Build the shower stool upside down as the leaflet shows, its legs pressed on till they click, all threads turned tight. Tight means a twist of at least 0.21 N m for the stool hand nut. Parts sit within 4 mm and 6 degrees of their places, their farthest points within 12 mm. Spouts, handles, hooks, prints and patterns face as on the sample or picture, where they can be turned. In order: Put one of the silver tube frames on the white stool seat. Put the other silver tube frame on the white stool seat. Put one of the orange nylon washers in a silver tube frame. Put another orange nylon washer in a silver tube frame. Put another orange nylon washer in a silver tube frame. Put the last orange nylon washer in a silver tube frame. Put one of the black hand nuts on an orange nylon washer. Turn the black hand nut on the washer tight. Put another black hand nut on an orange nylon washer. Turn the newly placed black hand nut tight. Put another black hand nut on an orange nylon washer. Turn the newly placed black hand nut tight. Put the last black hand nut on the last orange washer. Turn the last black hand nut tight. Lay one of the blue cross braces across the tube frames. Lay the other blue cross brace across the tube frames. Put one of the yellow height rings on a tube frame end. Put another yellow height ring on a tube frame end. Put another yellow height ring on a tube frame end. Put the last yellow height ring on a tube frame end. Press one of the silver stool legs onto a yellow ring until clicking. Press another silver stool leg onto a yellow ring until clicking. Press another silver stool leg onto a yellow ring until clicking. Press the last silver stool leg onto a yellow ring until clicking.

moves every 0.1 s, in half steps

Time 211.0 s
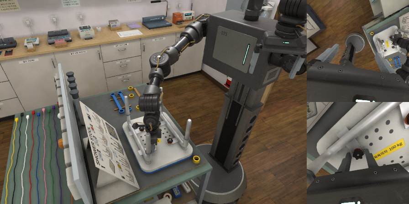C537 R495707420500600500488500599041e506614474 L594583394500600500404500529110e651518363

R500500500500380500500
R500498500500394500500
R501500501500418500481
R499500501500478500500
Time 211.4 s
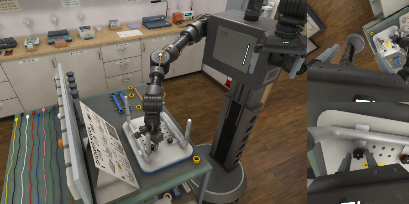C537 R495707420500600500425500567039e505611473 L594583394500600500404500529110e651518363

R499500501499540499500
R501500499499588499500
R501500499499612499500
R501500499500620500492
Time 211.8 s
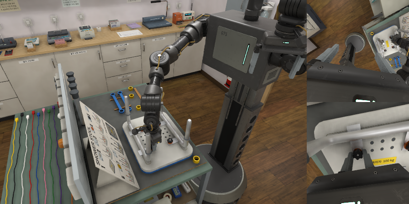C537 R495707420500600500462500593029e505613474 L594583394500600500404500529110e651518363

R501500499500622500500
R501500499500624500500
R500500500500624500500
R500500500500622500500
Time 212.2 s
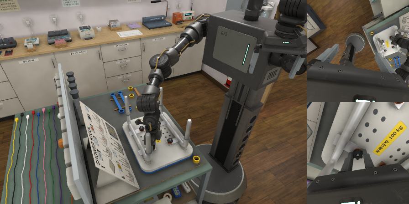C537 R495707420500600500543500590029e507617475 L594583394500600500404500529110e651518363

R500500500500624500500
R500500500500622500500
R500500500500624500500
R501500501500622500500
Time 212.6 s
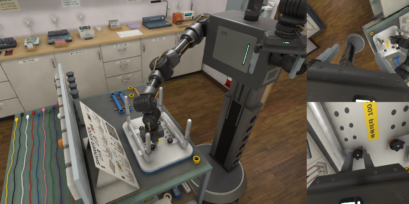C537 R495707420500600500596500528029e508621476 L594583394500600500404500529110e651518363

R503500500499622501500
R503500500499622501500
R503500500500618500500
R503500500500606500500
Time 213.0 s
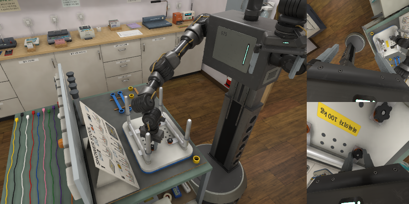C537 R495707420500600500585500448029e509624476 L594583394500600500404500529110e651518363

R503500500500580500512
R503500500500522500500
R503500500500460500500e496492502
R501500501500412500500
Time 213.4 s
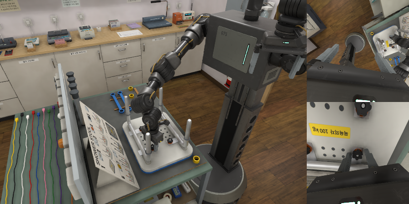C537 R495707420500600500573500431041e509624477 L594583394500600500404500529110e651518363

R499500501500390500500
R500500500500378500500
R500500500500376500500
R500498500500378500500
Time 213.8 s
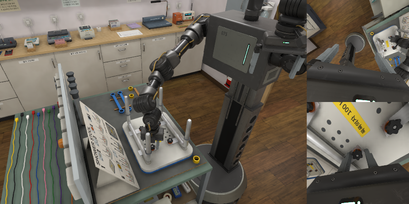C537 R495708420500600500600500503041e508622476 L594583394500600500404500529110e651518363

R500498500500378500500
R500500500500380500500
R500500500500376500500
R500498500500378500500
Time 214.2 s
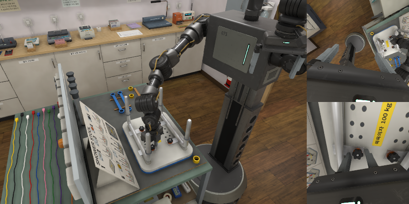C537 R495707420500600500565500576041e507619476 L594583394500600500404500529110e651518363

R499500501500378500500
R500500500500378500500e496474493
R500500500500378500500
R500498500500378500500
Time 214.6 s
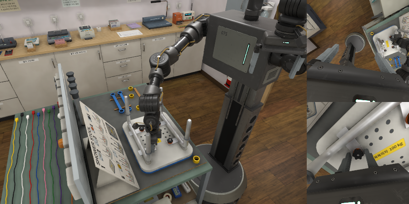C537 R495707420500600500488500599041e506614474 L594583394500600500404500529110e651518363

R500500500500380500500
R500500500500394500500
R501500501500420500481
R499498501500478500500
